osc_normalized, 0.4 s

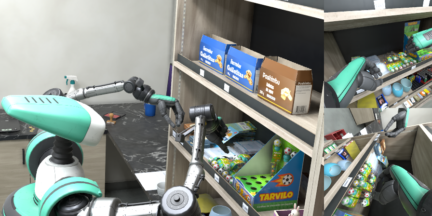R 553 -40 117, 66 -9 -75, 13 99 0, 18, tips 15 23 124, 15 70 125, 6 44 74, -10 40 66, -22 39 59. L 471 196 124, 20 -56 -81, -95 10 -30, 5, tips 15 -37 125, 21 -57 125, 4 -57 125, -13 -57 122, -28 -60 109. Base. Camera -201 -1465 745, 33 89 -30, 94 -33 5

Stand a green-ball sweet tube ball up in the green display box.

[0.059, 0.008, -0.174, 0.007, 0.062, -0.005, 0.62, 0.000, 0.000, 0.000, 0.000, 0.000, 0.000, 0.000, 0.000, 0.000, 0.000, 0.000, 0.000, 0.000, 0.000, 0.000, 0.000, 0.000, 0.000, 0.000, 0.000, 0.000, 0.89, 0.000, 0.000, 0.000, 0.000, 0.000, 0.000, 0.000, 0.000, 0.000, 0.000, 0.000, 0.000, 0.000, 0.000, 0.000, 0.000, 0.000, 0.000]
